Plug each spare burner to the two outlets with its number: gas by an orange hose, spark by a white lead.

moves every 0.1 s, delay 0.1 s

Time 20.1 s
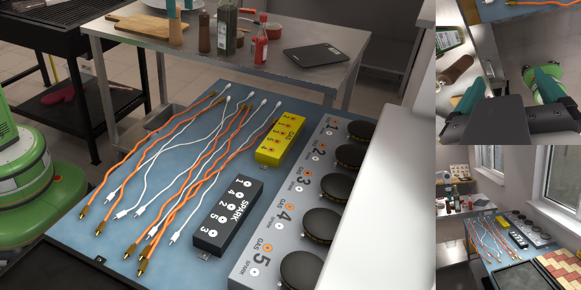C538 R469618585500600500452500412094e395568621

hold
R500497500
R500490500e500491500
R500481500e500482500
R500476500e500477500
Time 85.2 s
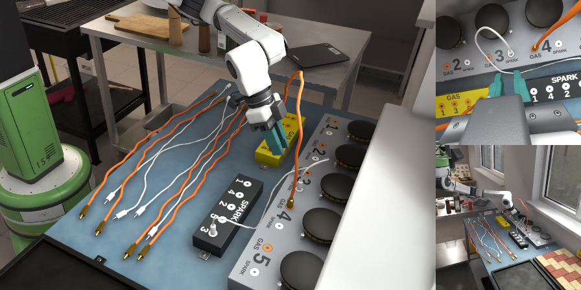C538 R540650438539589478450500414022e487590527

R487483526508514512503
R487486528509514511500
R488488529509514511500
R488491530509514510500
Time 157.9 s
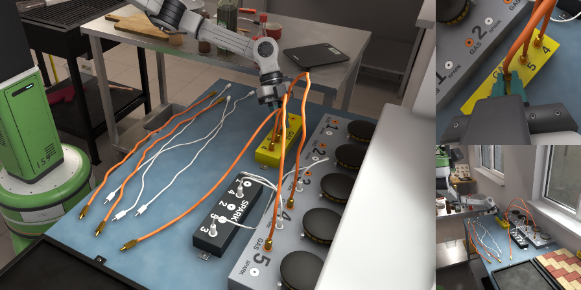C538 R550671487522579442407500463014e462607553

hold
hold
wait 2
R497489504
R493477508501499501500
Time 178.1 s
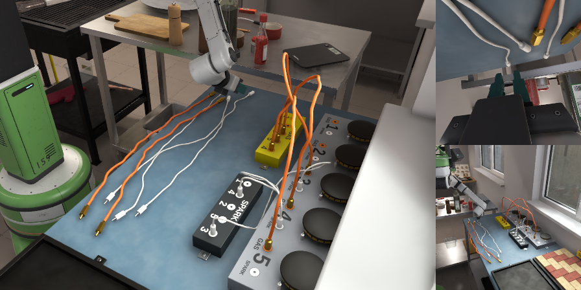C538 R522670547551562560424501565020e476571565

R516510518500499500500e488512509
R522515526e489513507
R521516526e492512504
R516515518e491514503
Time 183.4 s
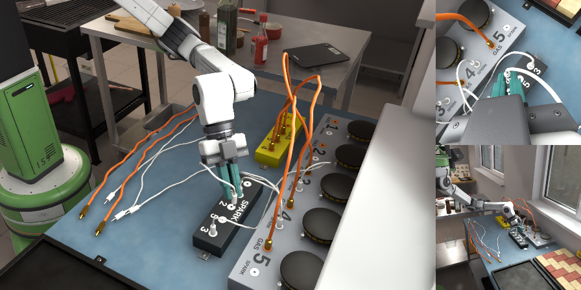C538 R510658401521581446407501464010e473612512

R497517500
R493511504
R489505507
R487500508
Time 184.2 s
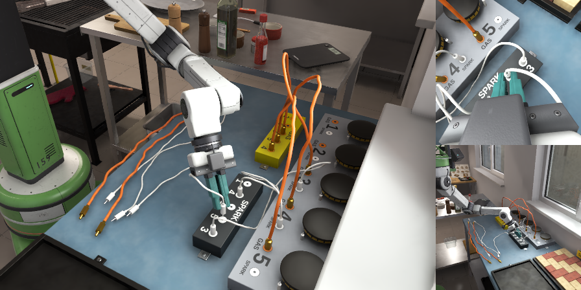C538 R504665402523579443407500463010e466619515

hold
hold
hold
hold
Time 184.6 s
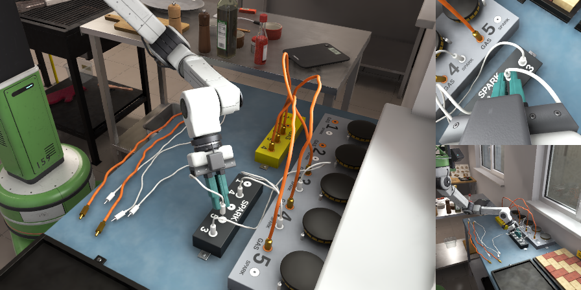C538 R504665402523579443407500463010e466619515

hold
hold
hold
hold
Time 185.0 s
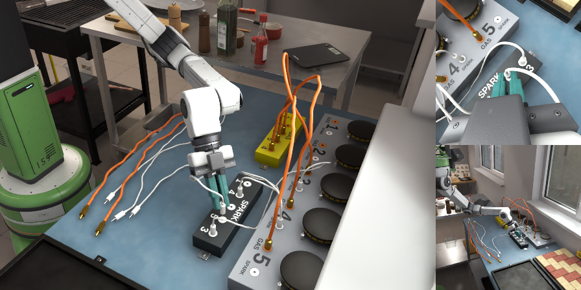C538 R504665402523579443407500463010e467619515

R499504500
R499507501
R499508501
R500507500
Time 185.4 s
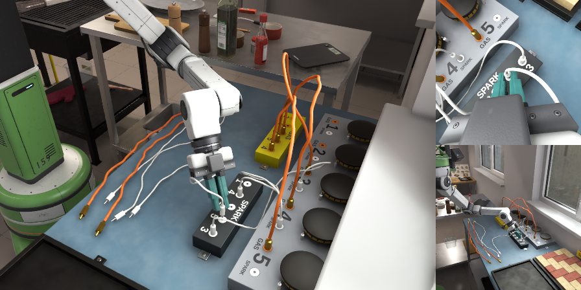C538 R504667402523579443407500463010e466619515

R500507500
R500506500
R500504501
hold
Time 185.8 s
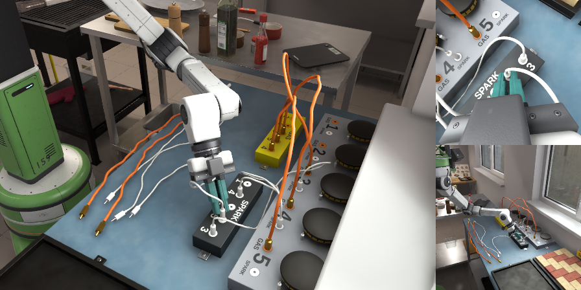C538 R504669402523579443407500463010e465620515

hold
R499505500
R499509501500500500500
R499510501
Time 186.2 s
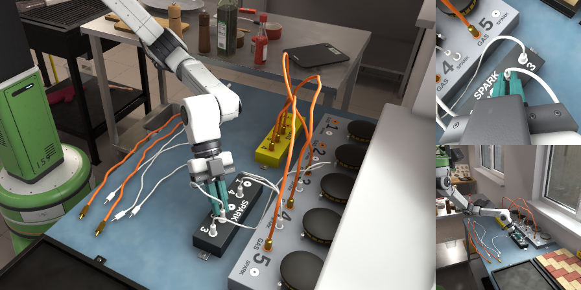C538 R504670402523579443407500463010e465620515

R499510501501500500500
R498512501
R498515501502500500500
hold
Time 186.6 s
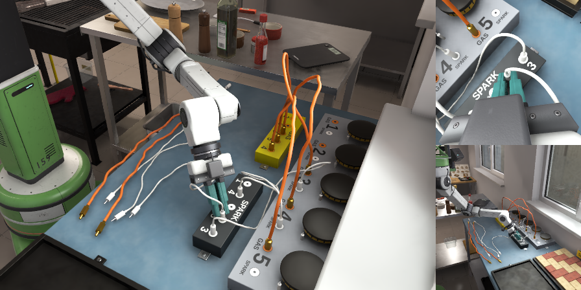C538 R504671402524578442407500463010e463621515

R498515501
hold
hold
R499507501
R499500501504500503500
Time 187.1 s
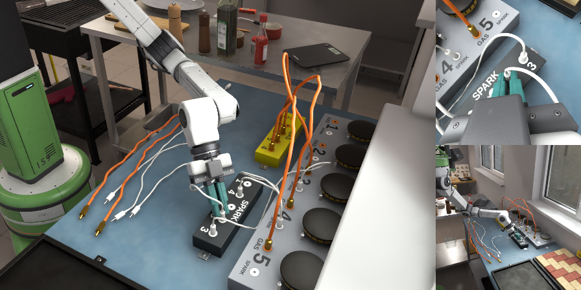C538 R504671402525576440407501463010e462622516

R499499501e509493497
Re507494498
R499499501
hold
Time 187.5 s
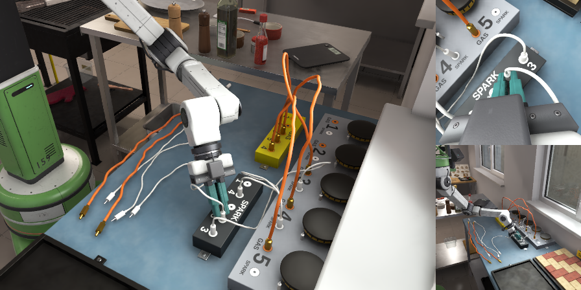C538 R504671402523579443407500462010e465620515

hold
R499499501501500500511
hold
hold
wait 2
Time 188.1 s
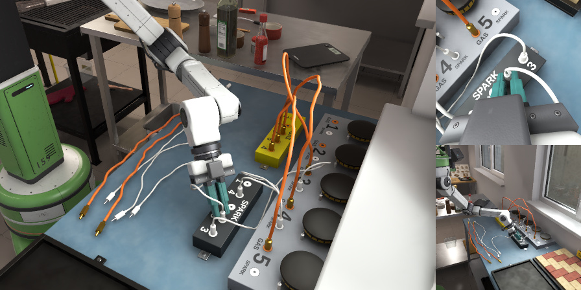C538 R504671402523579443407500462017e465620515

hold
hold
hold
R498489505
R495478511501500501500
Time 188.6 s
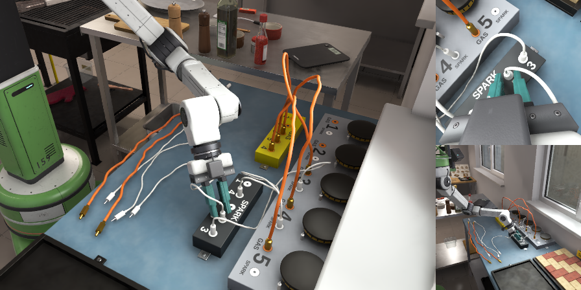C538 R504671403523579443407500462021e465620515

R494471514504500502500
R493472514508499503500
R492475513513497505500
R492480511516496507500
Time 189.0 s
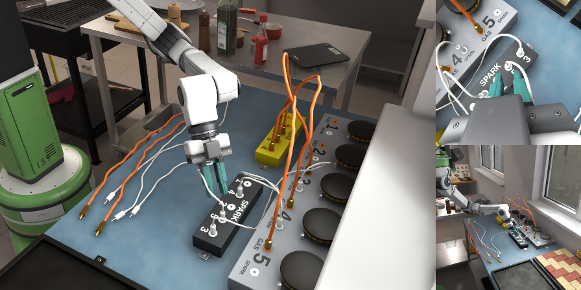C538 R501660408521584450408500461021e467617518

R493483509517495508500
R493484510517494509500
R492484511517493509500
R492485511517492509500
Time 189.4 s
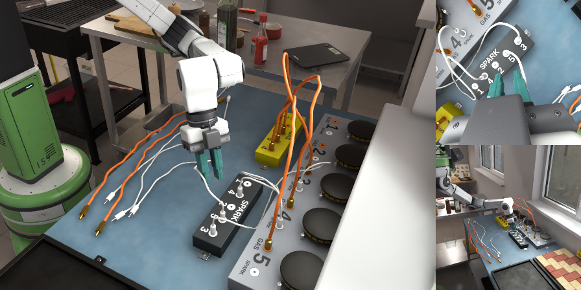C538 R498652413514595473411500454021e476609511

R491485511516492509500
R490485512515491509500
R489486512514490509500e512482483
R487488512514490510500e514477486
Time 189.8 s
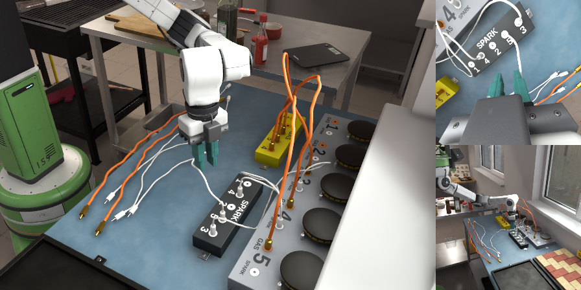C538 R494646418503600496418500443021e482602502

R487489513513489510500e515474490
R486490513512488510500e513476493
R486492513511487511500e511479496
R485493513510486511500e509482498
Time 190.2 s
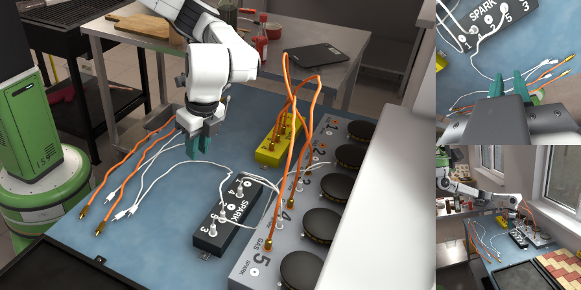C538 R490642422490599511427500432021e488592497

R484495513509485511500e507485501
R484496512508485510500e506488504
R484498512507485510500e505490507
R484500511506484510500e505491510
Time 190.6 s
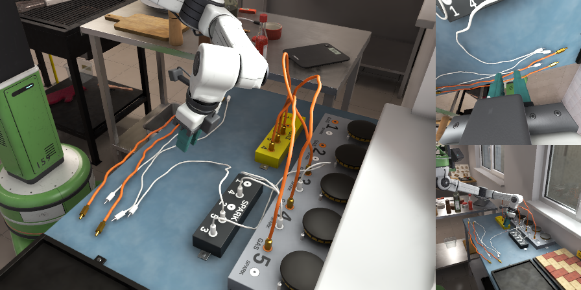C538 R483640427472594520442500418021e491586498

R484501511505484510500e504493513
R483503510504484510500e500502515
R483505508503483510500e496512517
R484507507503482509500
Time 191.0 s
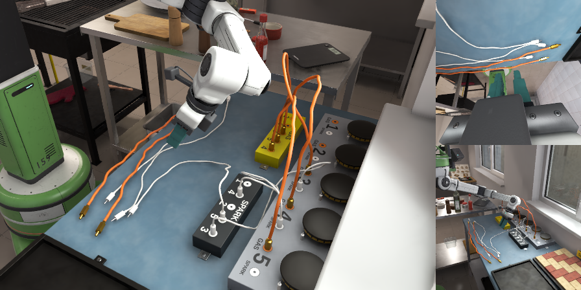C538 R476641432452586517466500406021e492583503

R485509506502482509500
R486510504501482508500
R487511502501482508500
R488512501501482507500
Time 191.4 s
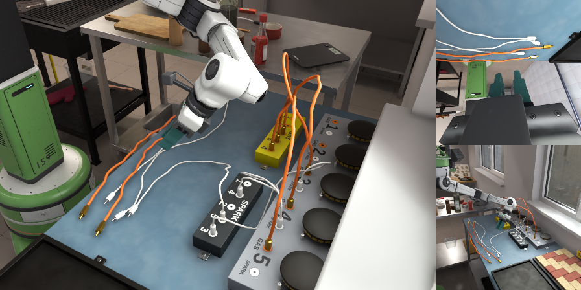C538 R470645434439579505491500400021e488592511

R489513501500482507500
R490514500499481506500e483520522
R491514498499481505500e479523521
R492513498499481505500e475526520
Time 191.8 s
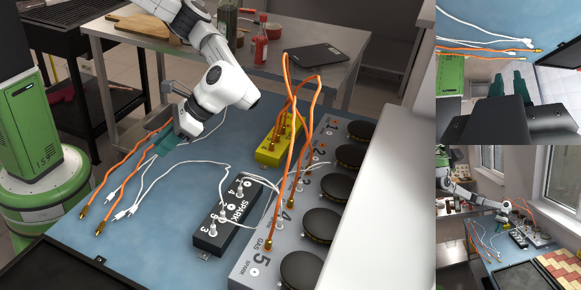C538 R465650434433573488518500402021e482601519

R492514497498481505500e474526520
R493513497498481504500e474523520
R494513496498481504500e473521519
R495513496498481504500
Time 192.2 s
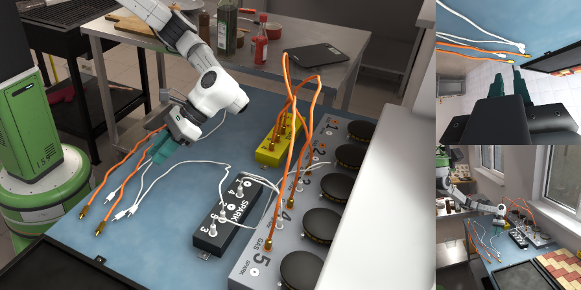C538 R462656433434568467544500410021e471612528

R495514496499481503500
R495513496499481502500
R496513496498480502500
R496513496498480502500
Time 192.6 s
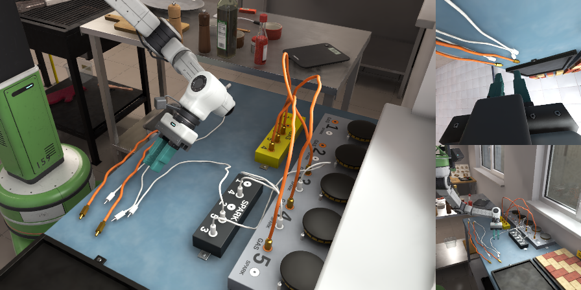C538 R460662431443564449567501426021e459620535

R497512496498480501500
R497512496499481501500
R497512495499484501500
R497511495499488501500
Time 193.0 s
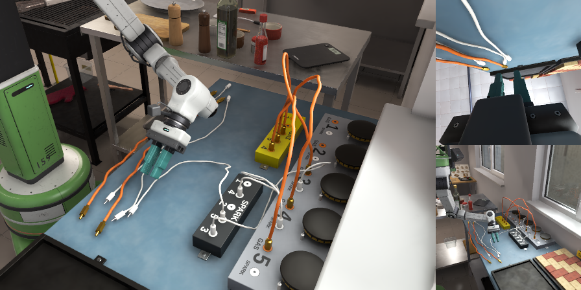C538 R459667430459562433585501448021e443627540

R498507497499493500500
hold
hold
hold
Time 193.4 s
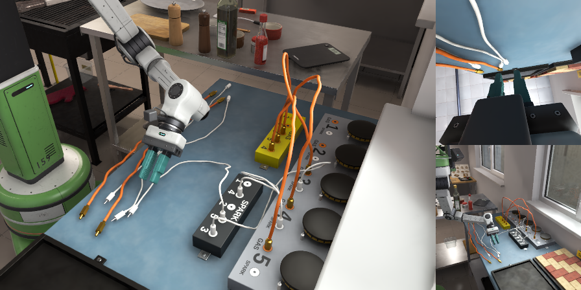C538 R458670428465561429590500456021e437629541

R493509491501496500503
R486517481501492500500
R485520477501493500500
R490519481
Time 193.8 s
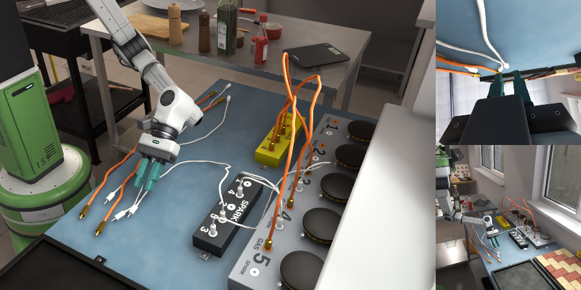C538 R455673425468562428592501460021e435631539

R494515488
R498511495
R500506499
hold
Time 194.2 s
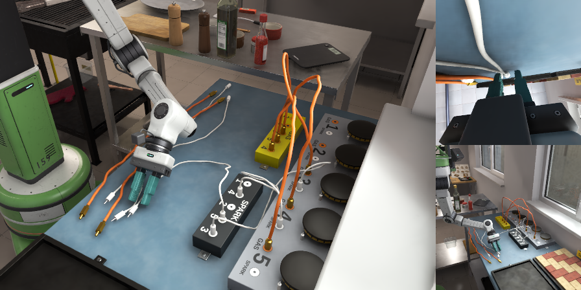C538 R453680419470562427593501463025e432633535

R500502499500500499500
hold
R499502498
R498502496
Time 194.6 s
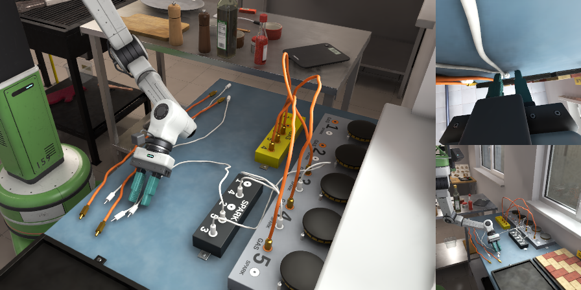C538 R453680419471562427593500463025e432633535

R497502493
R496502491
R496502491
R497503494
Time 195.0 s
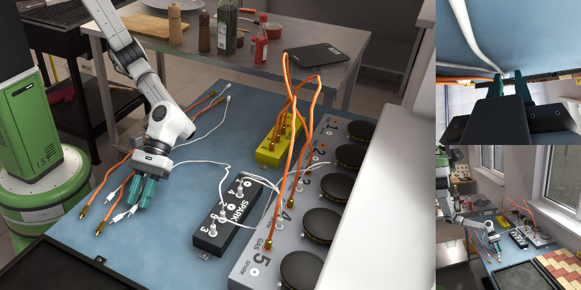C538 R452680416471562427593500463024e432634533

R498503497
hold
R499503499500500500475
hold
hold
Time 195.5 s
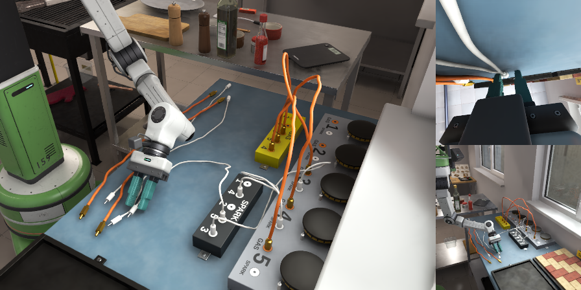C538 R451680415471561427593501463025e432634532

R499503499
hold
hold
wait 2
R501500500
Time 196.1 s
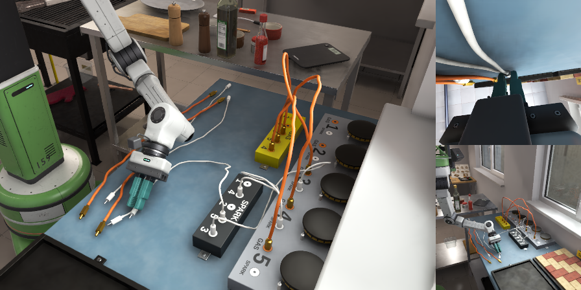C538 R451680415470561427593501463011e432634532

R501496500501501498500
R501487500502502496500
R501476499503504494500
R503469498504507491500
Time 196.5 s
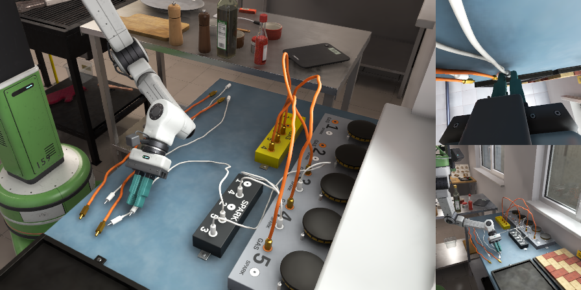C538 R451676415471564428592498461011e433634532

R504465496506510488500
R507465495507511486500e532491486
R510466493507511485500e537488483
R514468490506511485500e541484479
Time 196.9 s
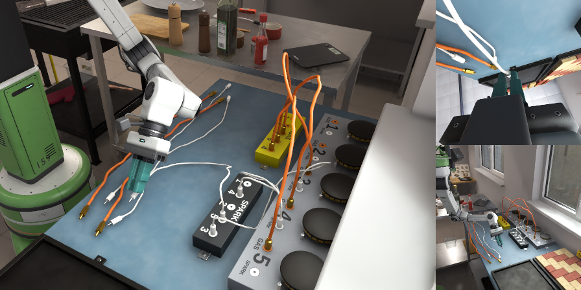C538 R454663413474574438584487448011e443631529

R517470488506511485500e544479476
R520474486506511486500e546474473
R522477484507511486500
R524481482507511485500
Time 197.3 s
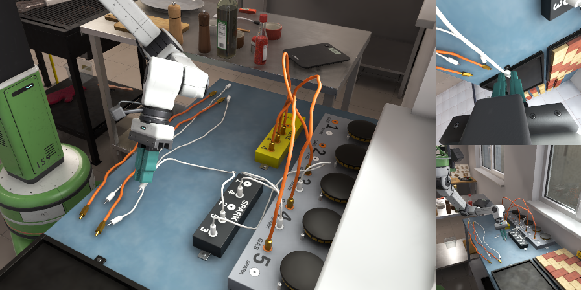C538 R461651408482584450571476434011e461622519

R526484480506511485500
R528488480506511486500
R529490480506511485500e528466469
R529493479506511485500
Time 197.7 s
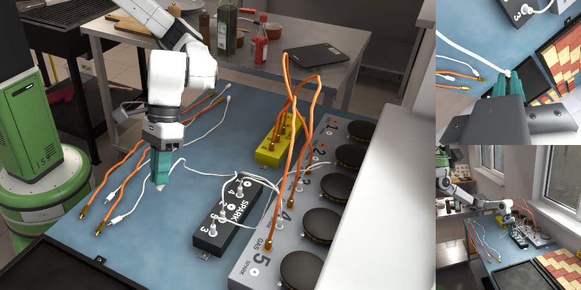C538 R472645400493592460553470421011e476610506

R529495479507511485500
R529498479507511485500
R529498479506511485500
R530500480506511485500e508474471
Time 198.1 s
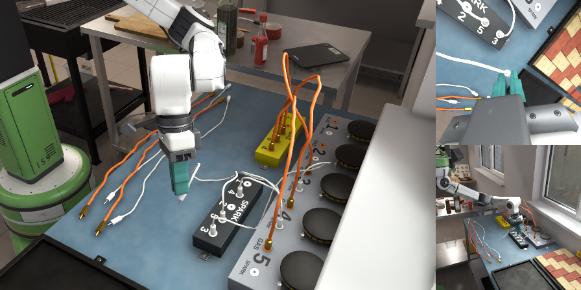C538 R484643391507595470533469411011e484597493

R530501480507511486500e506474471
R529502479507511485500e503477472
R529504479506511485500
R529505479506511485500
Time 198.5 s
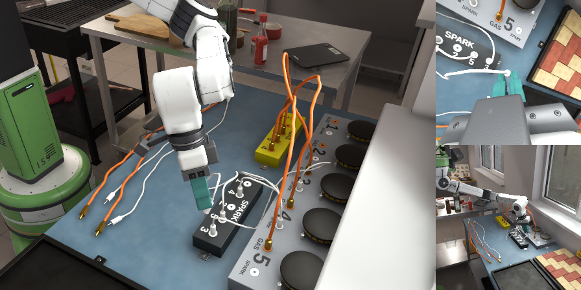C538 R497644382523595477512474404011e486587480

R528508480507511485500
R527511480507511485500
R526514481506511485500
R525518483506511485500
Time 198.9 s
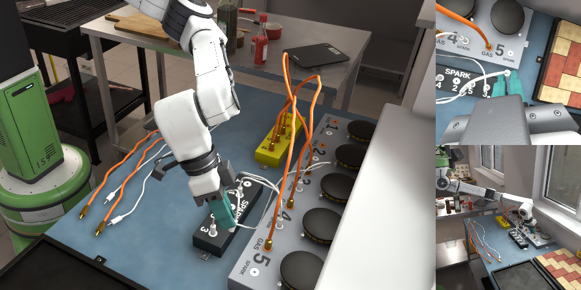C538 R509648374539590481491483402011e484582468

R522523485506512485500e486499475
R517529488506512486500e484503477
R512531492506510487500
R506529496504507491500
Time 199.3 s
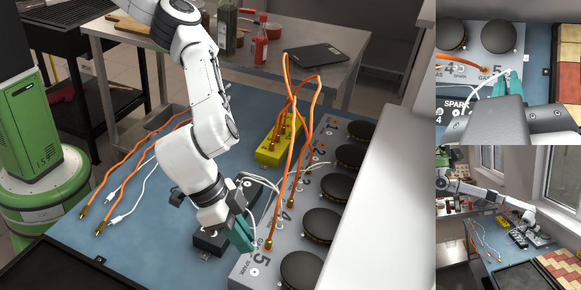C538 R517656368552583481475494403011e478581458

R502523498502503495500
R500513500
R499505501500500500500
hold
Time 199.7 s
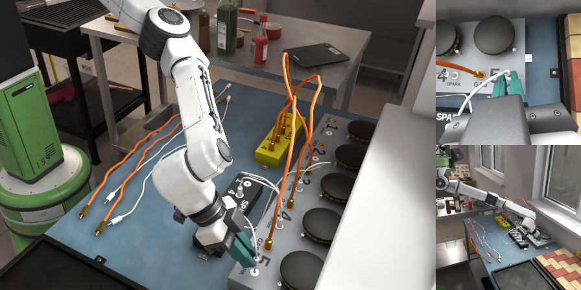C538 R519665367558579482469501405011e472585453

hold
hold
hold
R500502500
R501504501
